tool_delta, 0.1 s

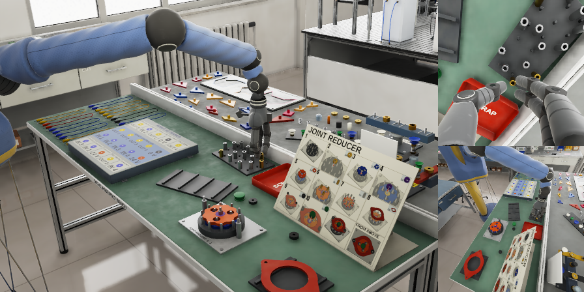R 107 823 1756, 0 100 -1, 39 1 92, 16, tips 0 -20 177, 15 18 178, -15 18 178. Base. Camera 905, -2 41 91, 100 6 0

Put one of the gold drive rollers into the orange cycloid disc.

R500500508499500500501t500500500i500500500m500501500 B500500500
